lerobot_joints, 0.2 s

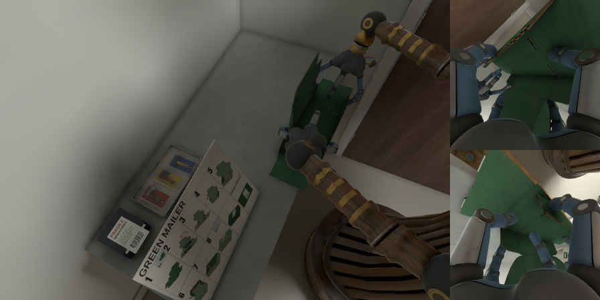R joints 4 5 8 82 25 -91 -115, 570 -213 53, 3 43 -90, -24 88 42, 43, tips 0 -35 178, 78 -1 179, 0 28 177, -79 0 179. L joints -40 -14 29 94 51 -62 -73, 502 39 72, 25 -67 -70, -24 65 -72, 143, tips 0 76 178, 86 0 179, 0 -86 179, -86 0 179. Torso joints 652. Base. Camera 274 614 972, 40 -31 -86, -70 -71 -7
{"right_j1.pos": 4.0, "right_j2.pos": 5.1, "right_j3.pos": 7.7, "right_j4.pos": 82.3, "right_j5.pos": 24.7, "right_j6.pos": -91.2, "right_j7.pos": -115.4, "right_grip.pos": 22, "right_thumb_x.pos": 0.0, "right_thumb_y.pos": -35.4, "right_thumb_z.pos": 177.6, "right_index_x.pos": 77.7, "right_index_y.pos": -0.6, "right_index_z.pos": 178.7, "right_middle_x.pos": 0.1, "right_middle_y.pos": 27.7, "right_middle_z.pos": 176.8, "right_ring_x.pos": -78.6, "right_ring_y.pos": -0.3, "right_ring_z.pos": 178.6, "left_j1.pos": -40.1, "left_j2.pos": -14.1, "left_j3.pos": 28.6, "left_j4.pos": 94.4, "left_j5.pos": 50.5, "left_j6.pos": -62.1, "left_j7.pos": -72.9, "left_grip.pos": 73, "left_thumb_x.pos": 0.0, "left_thumb_y.pos": 76.4, "left_thumb_z.pos": 177.8, "left_index_x.pos": 86.4, "left_index_y.pos": 0.0, "left_index_z.pos": 178.8, "left_middle_x.pos": 0.1, "left_middle_y.pos": -85.9, "left_middle_z.pos": 179.1, "left_ring_x.pos": -86.0, "left_ring_y.pos": 0.0, "left_ring_z.pos": 178.7, "t1.pos": 651.6, "forward.pos": 0.0, "left.pos": 0.0, "turn_left.pos": 0.0}

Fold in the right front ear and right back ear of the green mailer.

{"right_j1.pos": 4.3, "right_j2.pos": 6.1, "right_j3.pos": 7.9, "right_j4.pos": 80.8, "right_j5.pos": 26.3, "right_j6.pos": -92.5, "right_j7.pos": -115.9, "right_grip.pos": 0, "right_thumb_x.pos": 0.0, "right_thumb_y.pos": -14.4, "right_thumb_z.pos": 165.6, "right_index_x.pos": 34.7, "right_index_y.pos": 0.4, "right_index_z.pos": 170.7, "right_middle_x.pos": 0.1, "right_middle_y.pos": -4.3, "right_middle_z.pos": 156.8, "right_ring_x.pos": -36.6, "right_ring_y.pos": -0.3, "right_ring_z.pos": 171.6, "left_j1.pos": -39.8, "left_j2.pos": -14.0, "left_j3.pos": 29.1, "left_j4.pos": 91.2, "left_j5.pos": 54.0, "left_j6.pos": -60.4, "left_j7.pos": -78.0, "left_grip.pos": 99, "left_thumb_x.pos": 0.0, "left_thumb_y.pos": 125.7, "left_thumb_z.pos": 166.9, "left_index_x.pos": 85.3, "left_index_y.pos": 0.0, "left_index_z.pos": 179.0, "left_middle_x.pos": 0.1, "left_middle_y.pos": -86.2, "left_middle_z.pos": 179.3, "left_ring_x.pos": -83.0, "left_ring_y.pos": 0.0, "left_ring_z.pos": 178.8, "t1.pos": 650.1, "forward.pos": 0.0, "left.pos": 0.1, "turn_left.pos": 0.0}
